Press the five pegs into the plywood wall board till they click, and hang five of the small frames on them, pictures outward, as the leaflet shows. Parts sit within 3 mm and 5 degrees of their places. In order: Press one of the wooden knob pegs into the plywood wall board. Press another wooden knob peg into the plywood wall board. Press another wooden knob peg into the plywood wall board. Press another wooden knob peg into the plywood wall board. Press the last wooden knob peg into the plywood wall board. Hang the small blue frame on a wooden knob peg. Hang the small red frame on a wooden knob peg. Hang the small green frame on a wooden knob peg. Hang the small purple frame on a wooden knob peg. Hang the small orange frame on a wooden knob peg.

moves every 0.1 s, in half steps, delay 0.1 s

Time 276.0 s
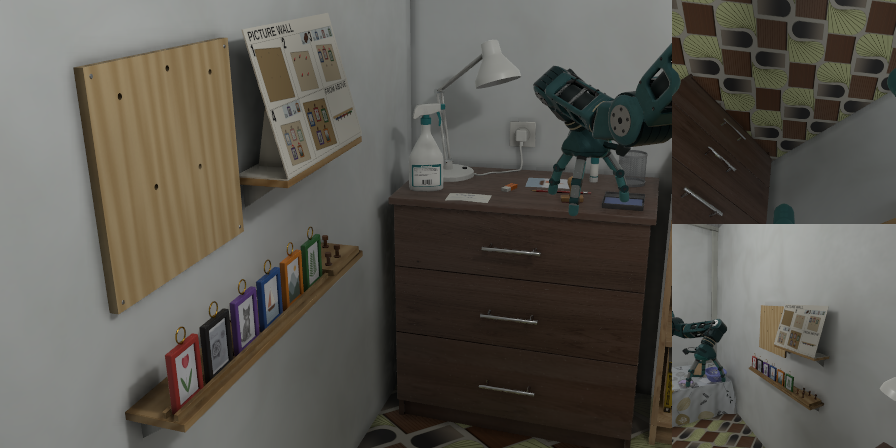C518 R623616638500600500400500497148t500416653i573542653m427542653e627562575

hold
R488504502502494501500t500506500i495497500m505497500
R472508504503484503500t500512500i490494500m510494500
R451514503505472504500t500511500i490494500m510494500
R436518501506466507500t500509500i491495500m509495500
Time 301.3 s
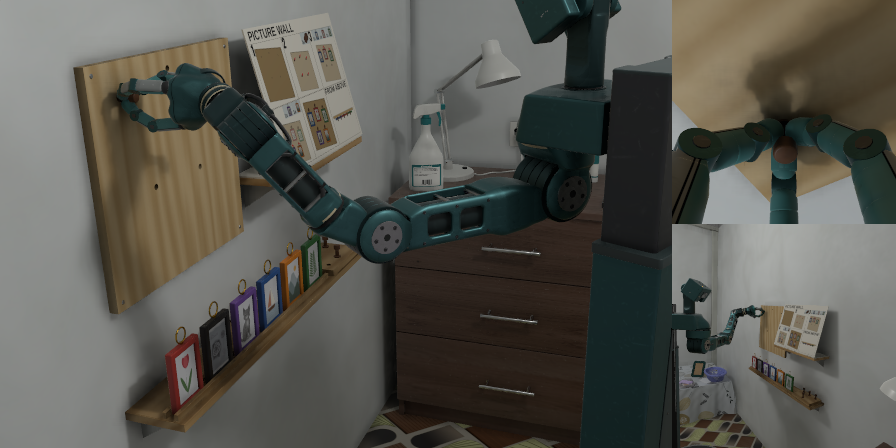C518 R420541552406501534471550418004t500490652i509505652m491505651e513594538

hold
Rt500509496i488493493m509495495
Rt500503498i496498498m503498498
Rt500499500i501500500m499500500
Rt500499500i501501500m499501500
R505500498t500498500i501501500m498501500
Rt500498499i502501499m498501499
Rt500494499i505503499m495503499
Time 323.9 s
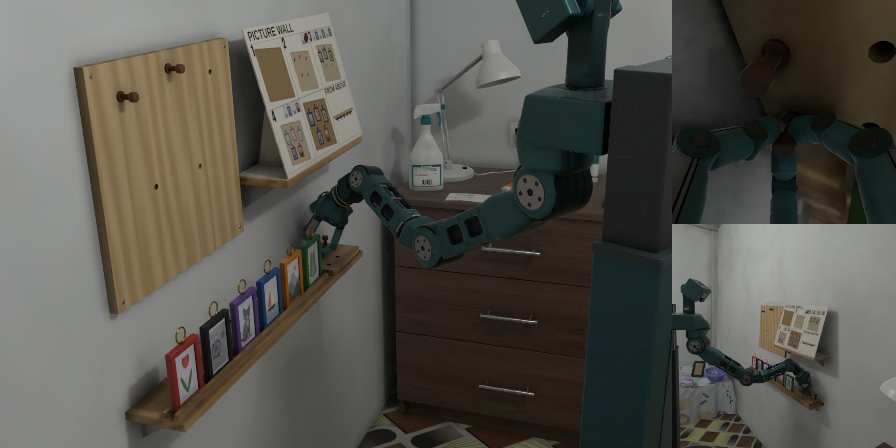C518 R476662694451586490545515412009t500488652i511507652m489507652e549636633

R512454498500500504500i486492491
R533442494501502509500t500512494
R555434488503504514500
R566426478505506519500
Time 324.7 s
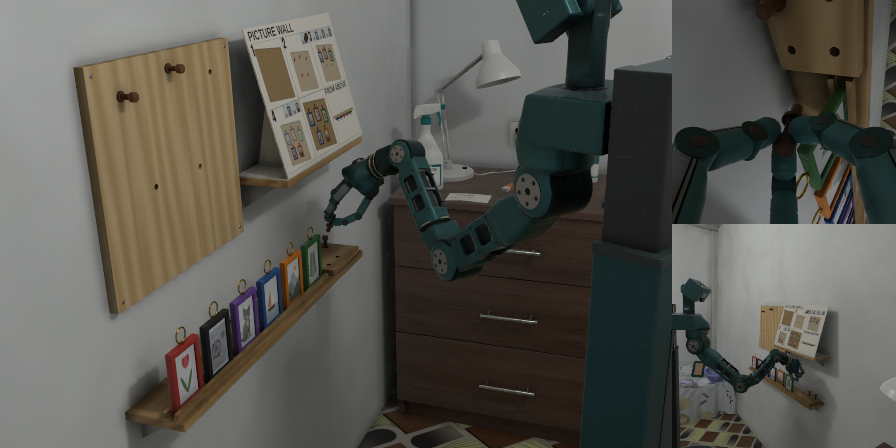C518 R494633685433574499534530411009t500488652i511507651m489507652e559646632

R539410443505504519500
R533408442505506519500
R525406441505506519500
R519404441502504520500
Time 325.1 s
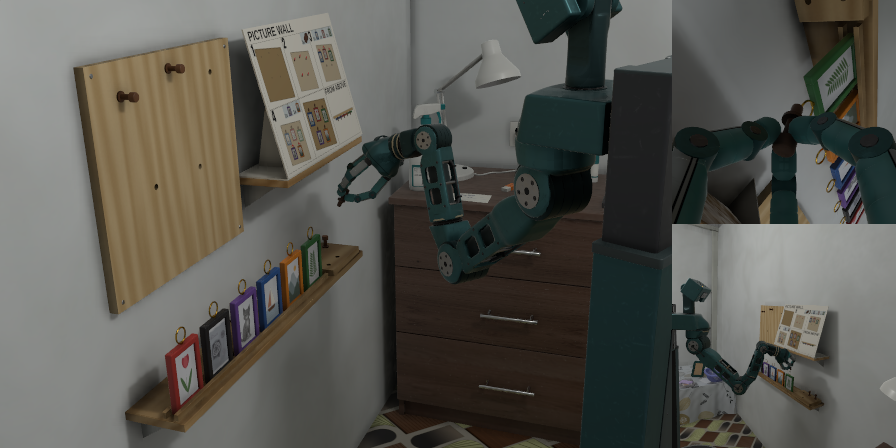C518 R501614674423564506525538411009t500488652i511507651m489507652e561645633

R510404439502504520500
R506404440504506521500
R497402440507506520500
R491402440509506521500
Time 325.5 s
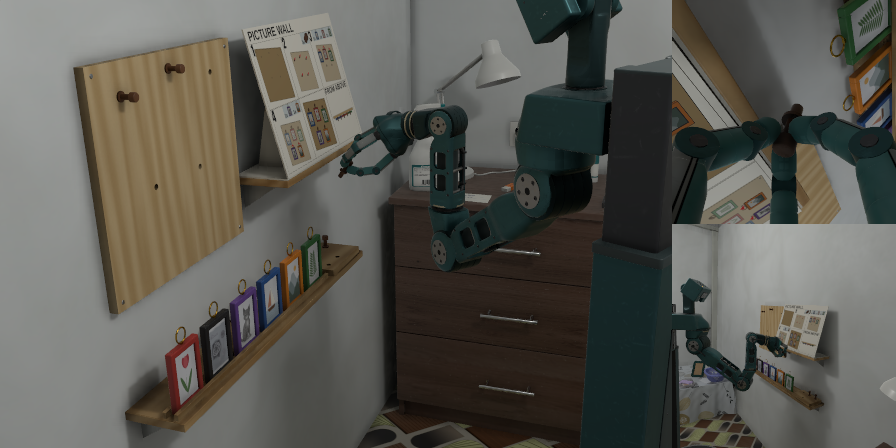C518 R503594662415552511515544412009t500488652i511507651m489507652e556638637

R484404441509506521500
R477406441509508521500
R471410440509508519500
R464412437509506521500
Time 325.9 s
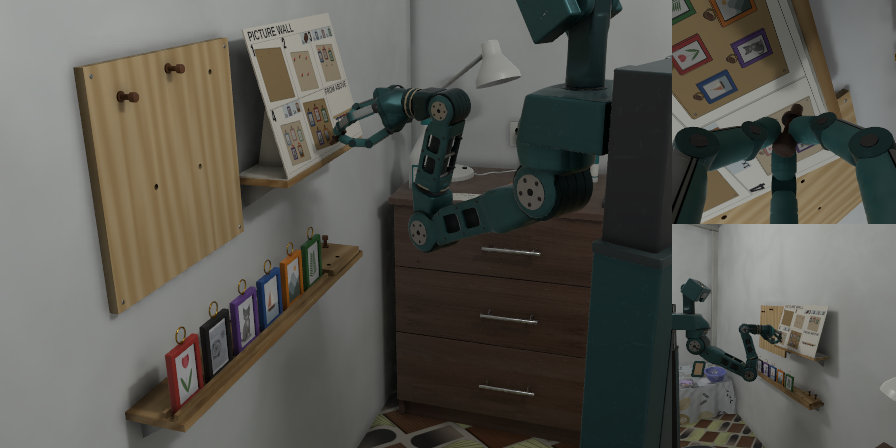C518 R498575650409538519504551414009t500488652i511507651m489507652e542626636

R458416435507506520500
R454420433504506521500
R448426433502506520500
R443434430500506520500
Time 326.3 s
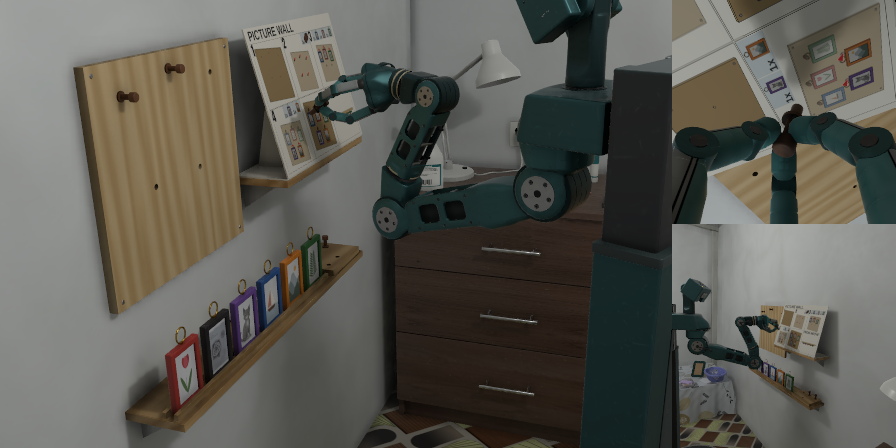C518 R489558637406523523492554416009t500488652i511507651m489507652e523615622

R435442429500506520500
R426450428501506518500
R419458431502508516500
R414464431500510515500
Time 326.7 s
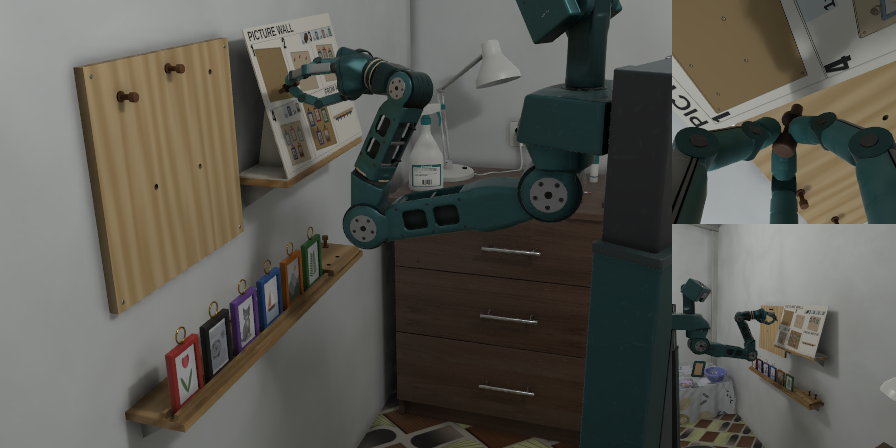C518 R473546621405511528481552417009t500488652i511507651m489507651e511613596

R411470438500510515500
R410474447500510515500
R417482465501508513500
R431492488
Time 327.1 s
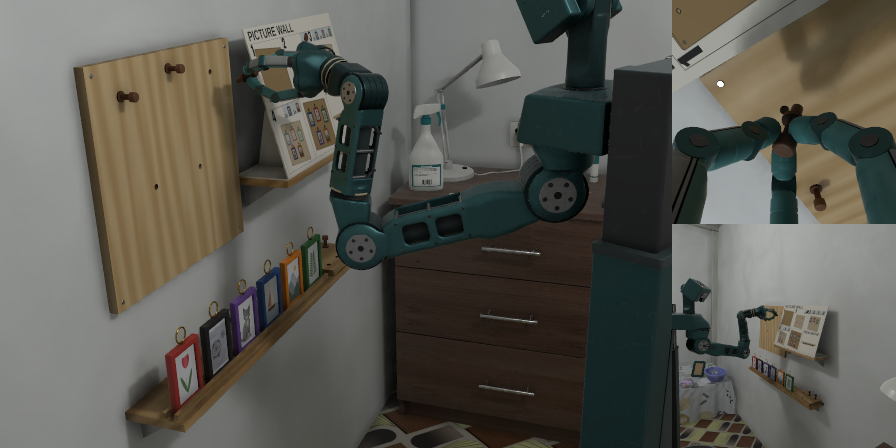C518 R457541611406503533473550418009t500488652i511507651m489507652e508614578

R456498507
R481500509
hold
hold
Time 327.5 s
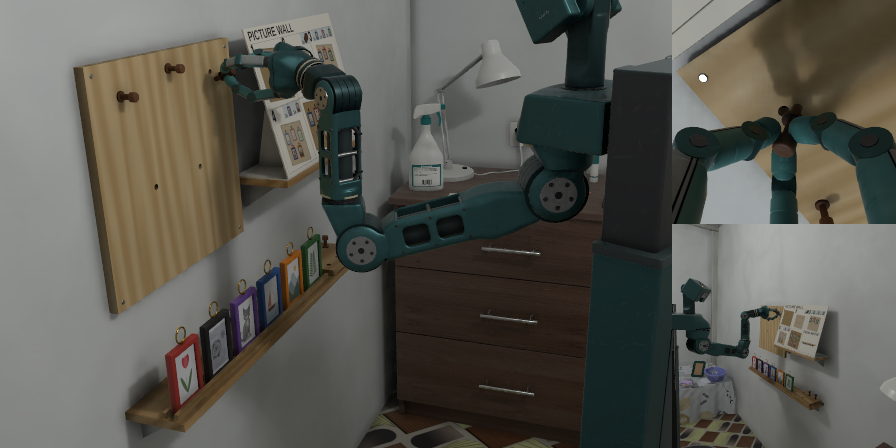C518 R451541612406502534471550418009t500488652i511507651m489507652e508614578

hold
hold
hold
R501500503
hold
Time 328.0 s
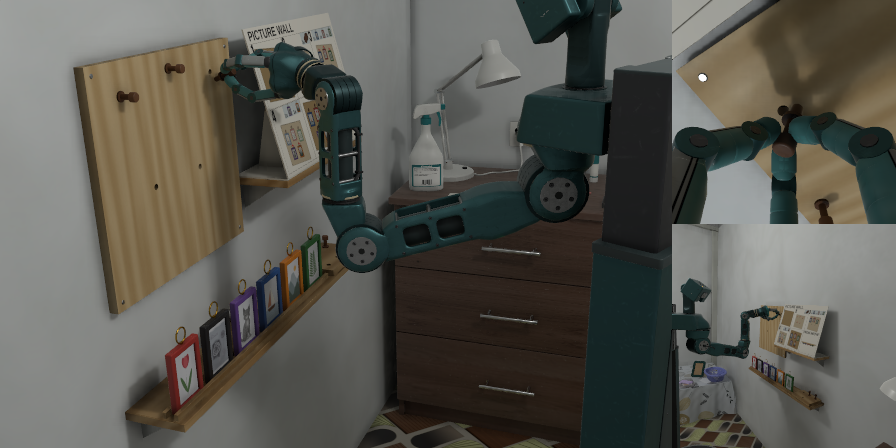C518 R451541612406501534471550418009t500488652i511507651m489507652e508614578

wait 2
R496500505
R490500509
R485500509
R486500507
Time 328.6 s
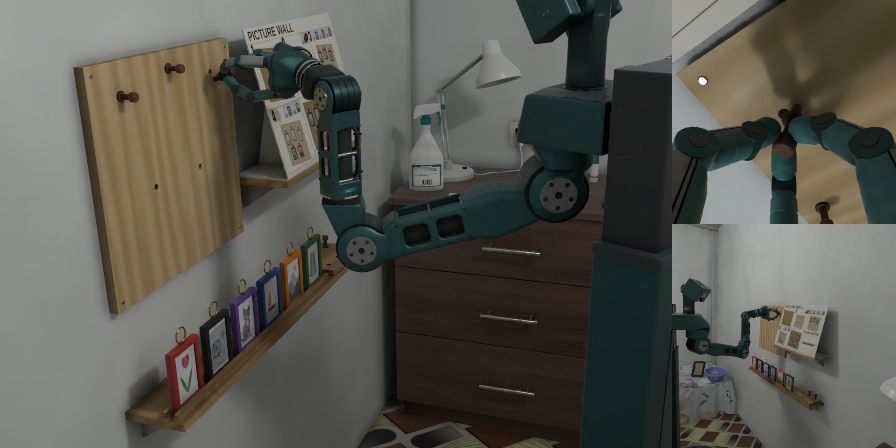C518 R450541613406502534472550418009t500488652i511507651m489507652e508614579

R490500504
hold
Ri486491492m514491492
hold
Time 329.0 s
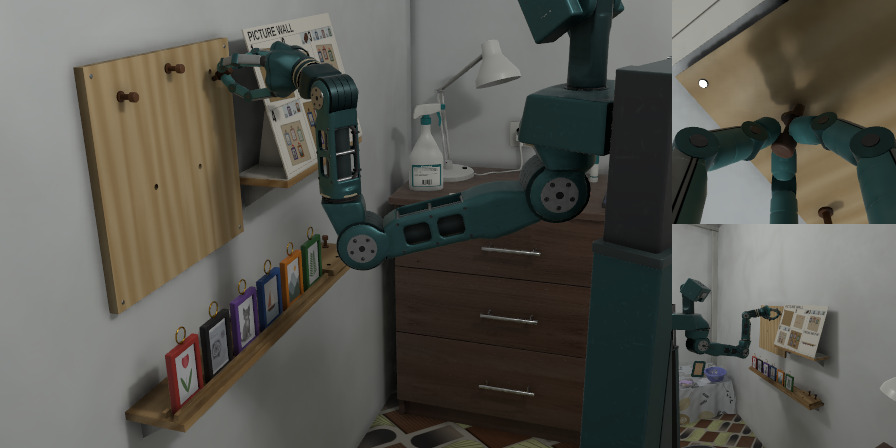C518 R449540614406501534471550418009t500488652i512507651m489507651e508614579

R493504501
R503504499
R510504496
R518502493
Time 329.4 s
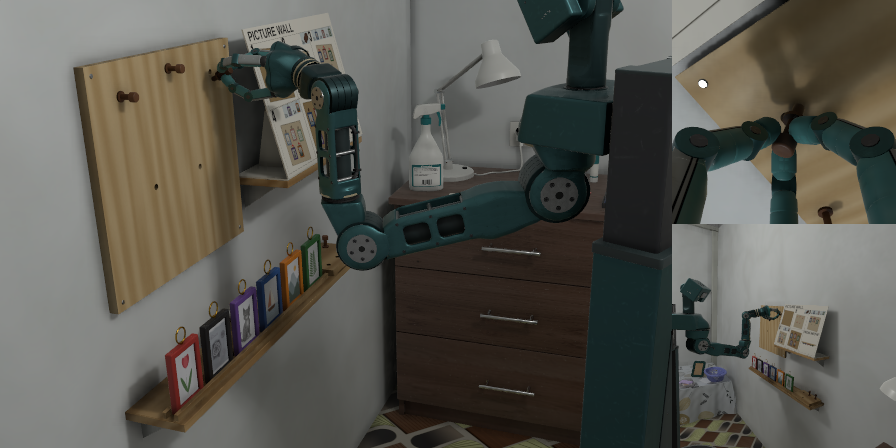C518 R450541613406502534472550418009t500488652i512507651m489507652e508614579

R524500490
Ri486491492m514491492
R505500498i486491492m514491492
Ri486491492m514491492
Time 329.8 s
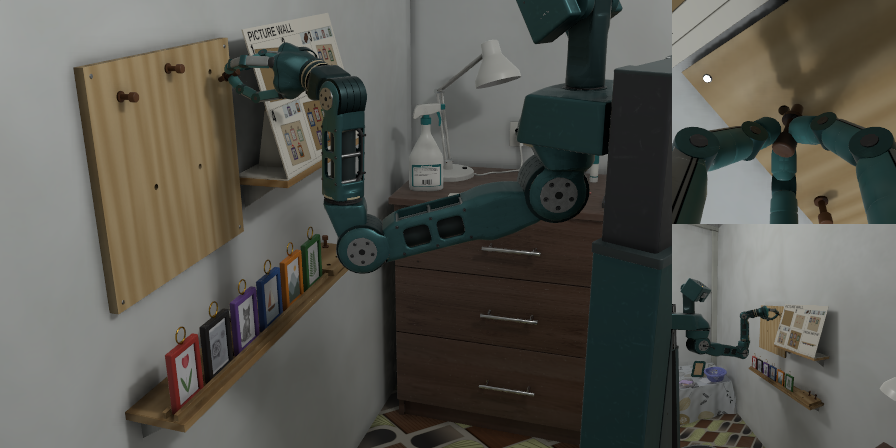C518 R453541612406501534471550418009t500488652i512507652m489507652e508615578

R500500500i486490491m514491491
R500498500i486490491m514491491
R495498502i486490491m514491491
R486498503i486490491m514491491
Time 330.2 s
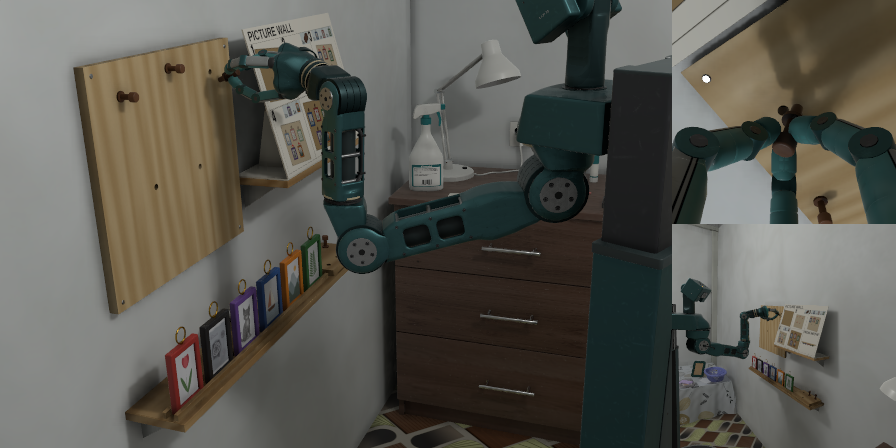C518 R453541612406501534472550418009t500488652i511507652m489507651e508615578

R482500506i486490492m514491492
R484500506i486490492m513491492
R486500507i486490491m513491492
R487498505i486490491m514491492
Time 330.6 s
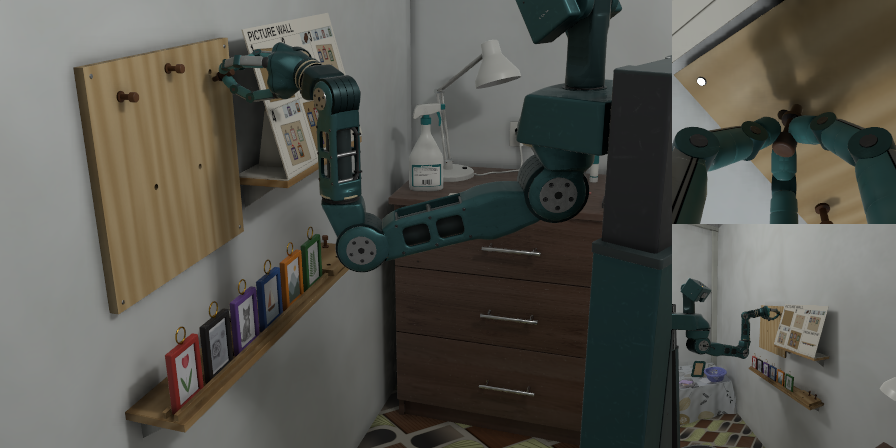C518 R449541613406501534471550418009t500488652i511507652m489507651e508614579

Rt500513493i487490491m514491492
Ri487490491m514491491
Ri486490491m514490491
Ri486490492m514490492
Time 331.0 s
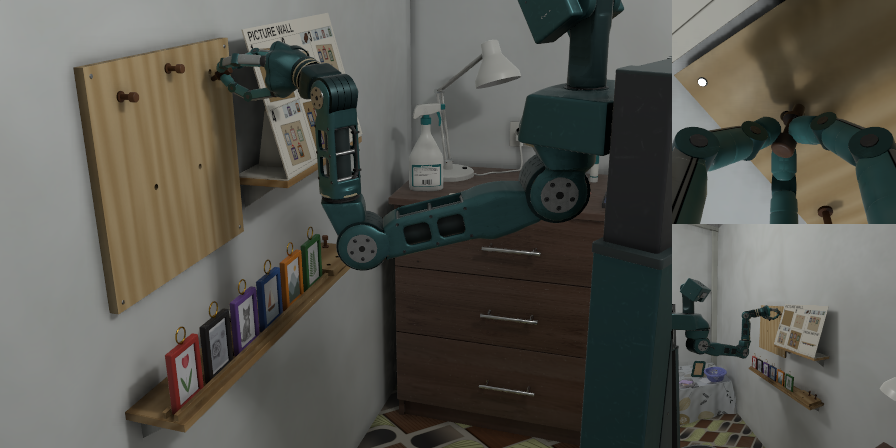C518 R449540613406501534471550418009t500488652i512507651m489507651e508614579

Ri486490492m513491492
R503504499i486490492m513491492
R510504496i486490492m514490492
R518502493i487490492m514490492
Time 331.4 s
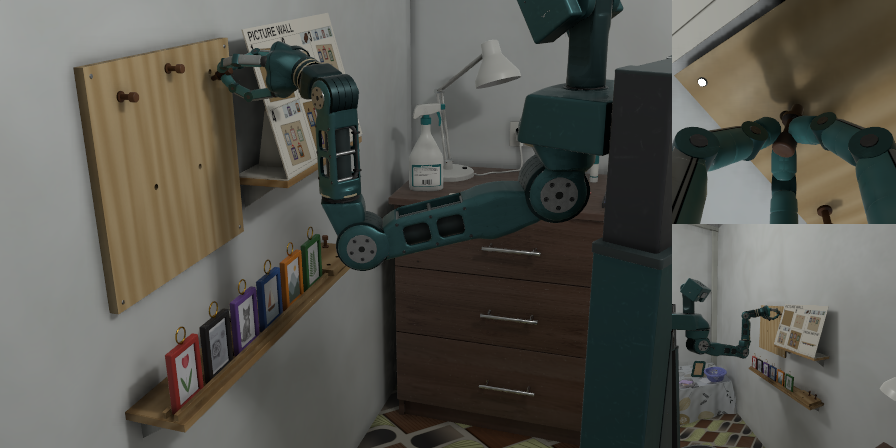C518 R450541613406502534472550418009t500488652i511507652m489507652e508614579

R523500492i487490491m514490491
R518498494i486490491m514490491
Ri486490491m513490491
Ri487490491m513490491
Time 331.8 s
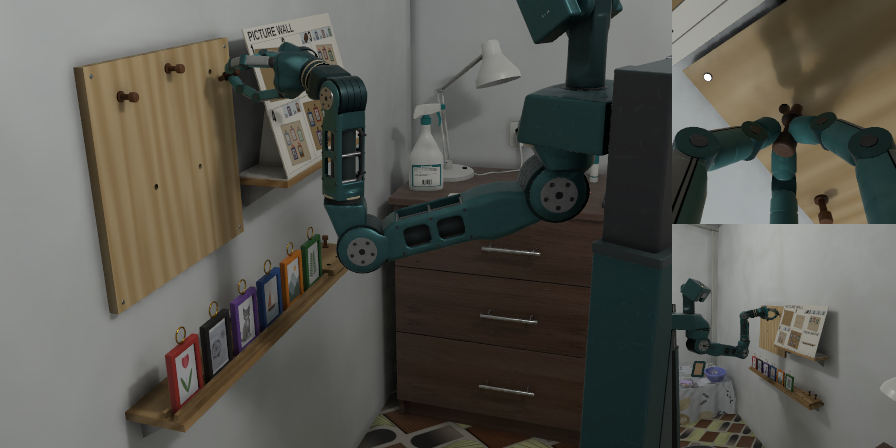C518 R453541612406501534471550418009t500488652i511507652m489507652e508614578

R498502499i487490491m513491491
R500500500i487490491m513491492
R494498504i487490491m513491492
R487498510i487490491m513490492
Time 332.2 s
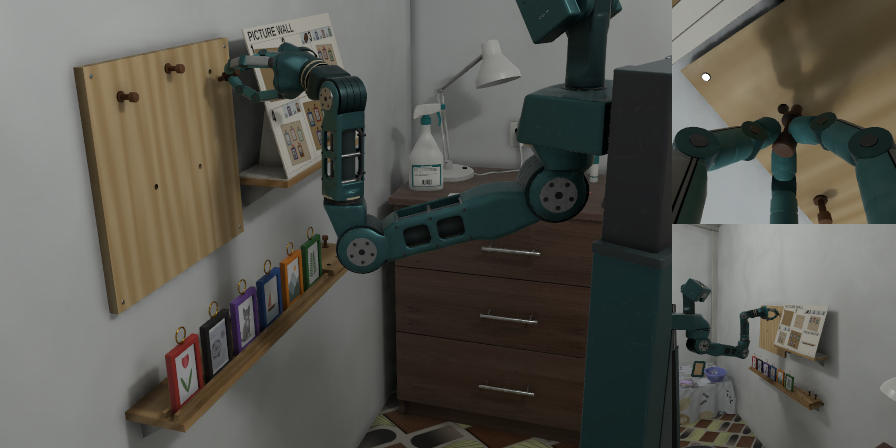C518 R452541612406501534471550418009t500488652i511507652m489507651e508614578

R485500511i487490491m513490492
R485500509i487490491m513490492
R484500506i487490491m513490492
R487498505i487490491m513490492
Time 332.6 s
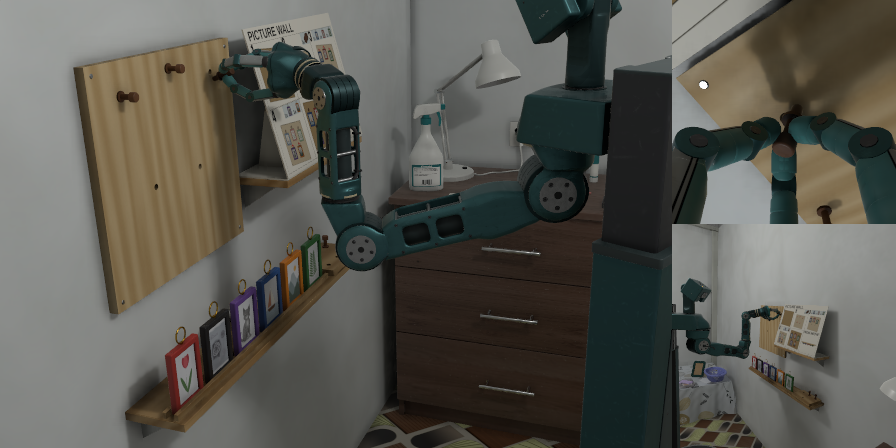C518 R449541614406501534471550418009t500488652i511507651m489507651e508614579

R490500504i487490492m513490492
Ri487490492m513490492
Ri487490492m513490492
Ri487490492m513490492
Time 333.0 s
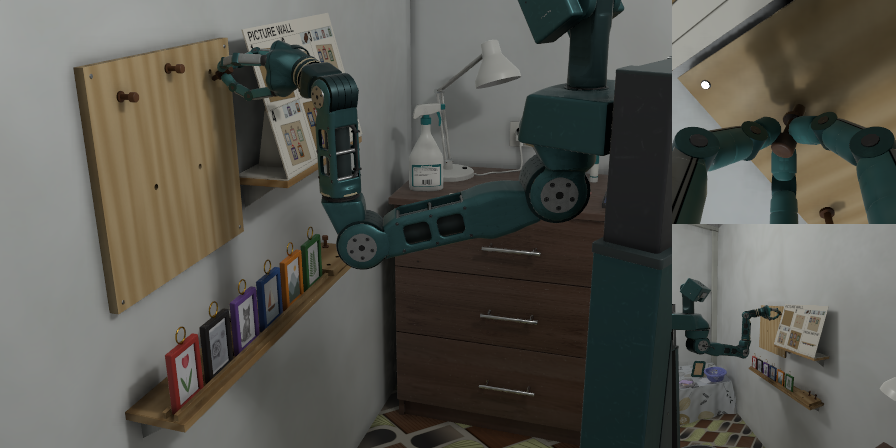C518 R449540614406502534471550418009t500488652i512507651m489507651e508613580

R492504503i487490492m513490492
R500504500i487490492m513490492
R510504496i487490492m513490492
R518502493i487490492m513490492
R524500490i487490492m513490492
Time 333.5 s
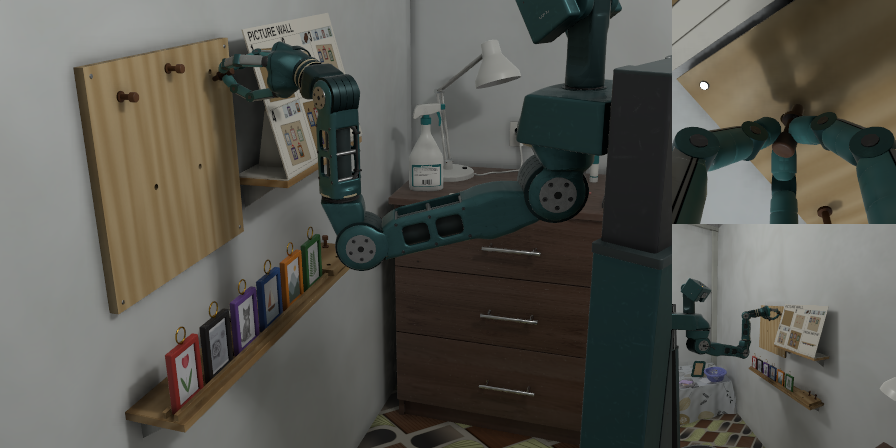C518 R451541613406502534472550418009t500488652i512507651m489507651e508614579

Ri487490492m513490492
R505500498i487490492m513490492
Ri487490492m513490492
Ri487490492m513490492
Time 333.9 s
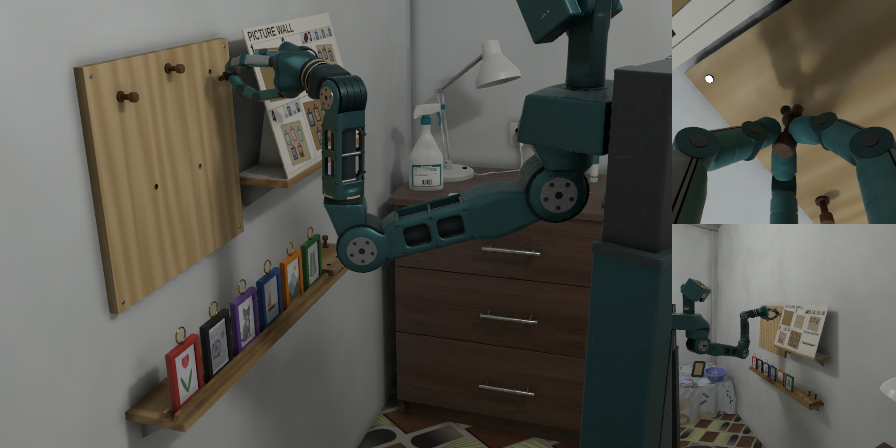C518 R453541612406501534472550418009t500488652i512507651m489507651e508614578

R500498500502500501500i487489492m513490492
R502498501507498503500i487489492m513490492
R500502500512498507500i487489492m513490492
R500502500518496510500i487489491m513490492
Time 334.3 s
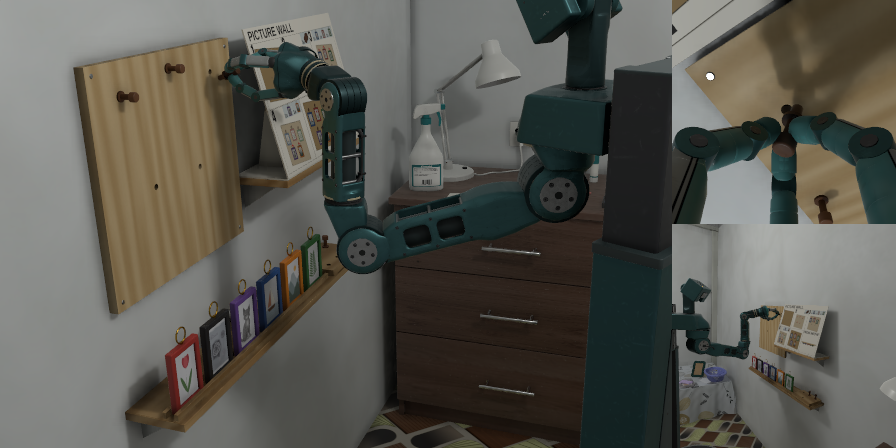C518 R453541612406498533471553420009t500488652i511507652m489507651e509617579

R500502500519496510500i487489491m513490492
R502502501519494510500i487489491m513490492
R501502498519494510500i487489491m513490492
R500502500519496510500i487489491m513490492
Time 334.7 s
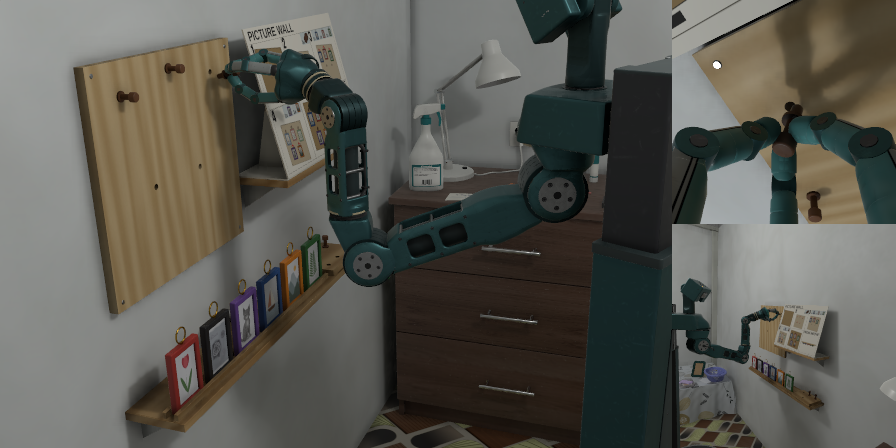C518 R453541612405487529470561427009t500488652i511507652m489507651e512624582

R498502499519496510500i487489491m513490492
R500502500519494510500i487489491m513490492
R502502501519494510500i487489491m513490492
R502502501519496510500i487489491m513490492
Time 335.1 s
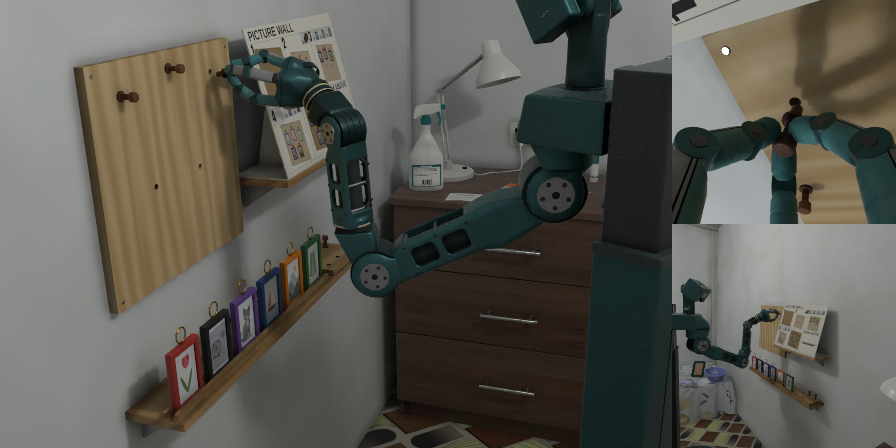C518 R453541612405477523467569435009t500488652i511507652m489507651e516631585

R500500500519496510500i487489491m513490492
R498500499518496508500i487489491m513490492
R500502500515496506500i487489491m513490492
R499502502508498506500i487489491m513490492
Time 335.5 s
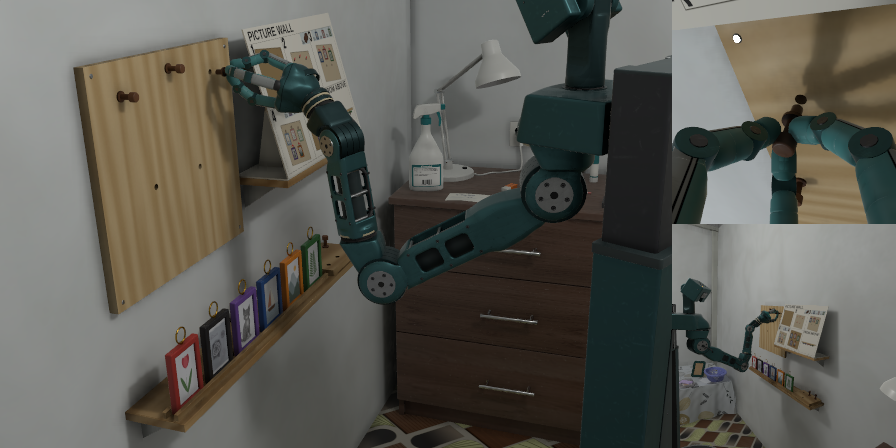C518 R453541612406469517465574443009t500488652i511507652m489507651e519635588

R500500500503498503500i487489491m513490492
Ri487489491m513490492
Ri487489491m513490492
R499500502i487489491m513490492
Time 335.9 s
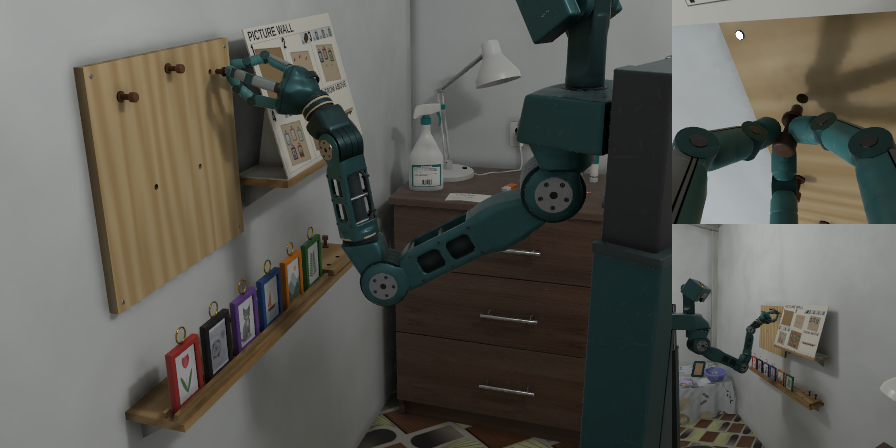C518 R453541611407467516464575444009t500488652i511507652m489507651e519636589

R492500503i487489491m512490492
R485502505i487489491m512490492
R482502506i487489491m512490492
R484500506i487489491m512490492
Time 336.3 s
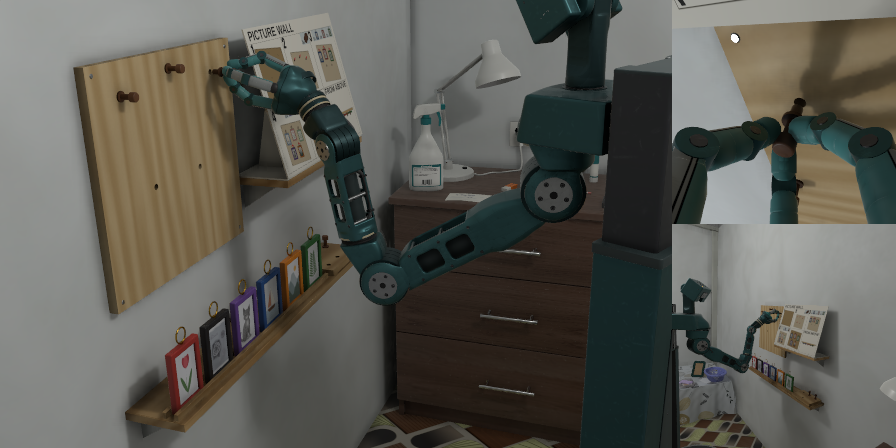C518 R450541612407467516464575444009t500488652i511507652m489507651e519635589

R484500506i487489491m512490492
R486500507i487489491m512490492
Ri487489491m512490492
Ri488489492m512490493
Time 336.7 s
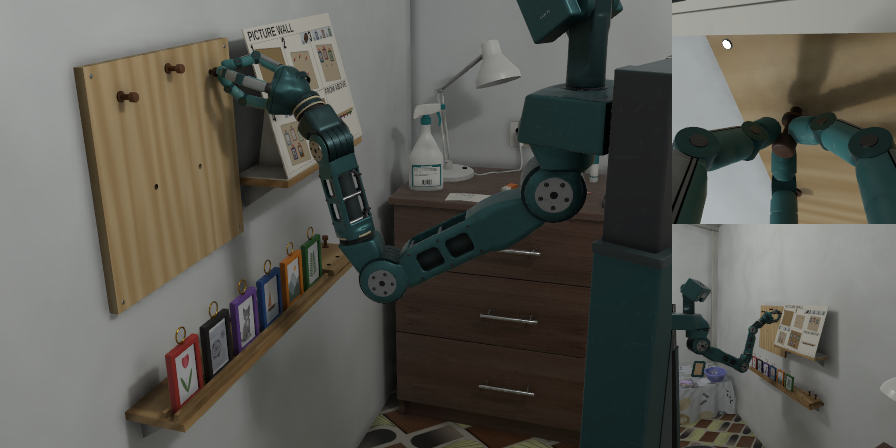C518 R448541613407467516464575444009t500488652i511506651m489507651e519635590

Ri488489492m512490493
Ri488489492m512490493
R495500502i488489492m512490492
R493500501498504495500i488489492m513490492
R493500501496506490500i488489492m513490492
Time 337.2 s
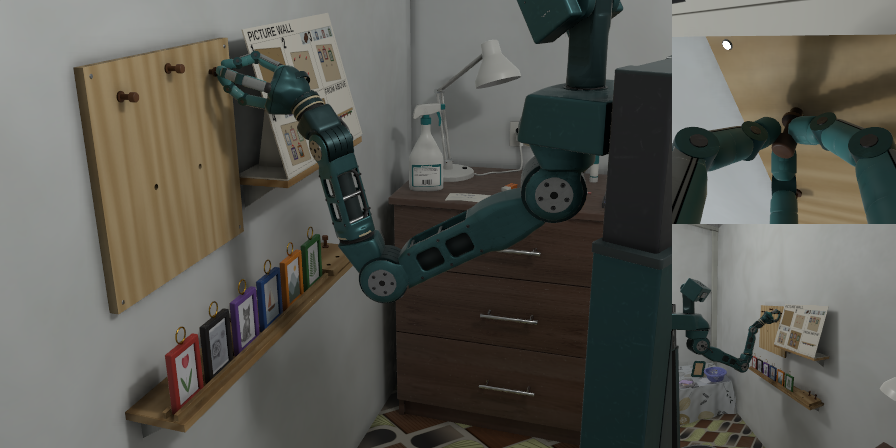C518 R448541613407468517464575444009t500488652i511506651m489507651e518634589

R493500501495508487500i488489492m512490492
R493500501495508487500i488489492m512490493
R493500501495508487500i488489491m512490492
R495500502495508485500i488489491m512490492
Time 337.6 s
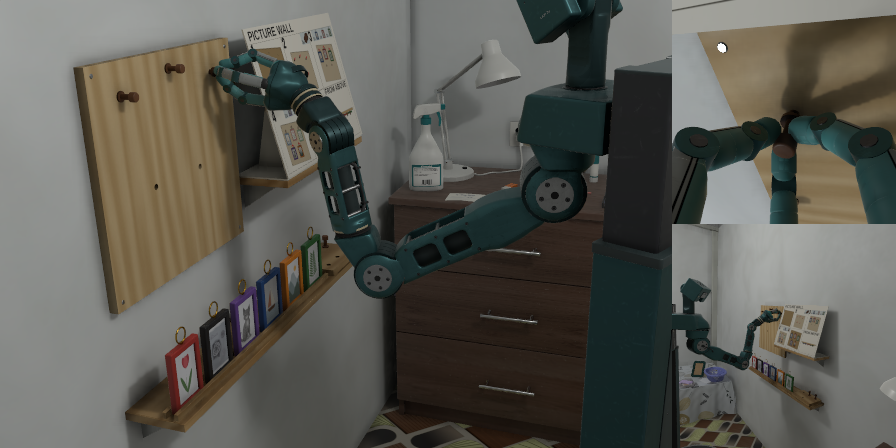C518 R447541613405477523468576443008t500489652i511506651m489507651e516630587

R492500503495510485500i488489492m512490493
R495500502495510487500i488489492m512490492
R499496497494508489500i491491494m511491493
R499496497495508487500i491491494m510491493
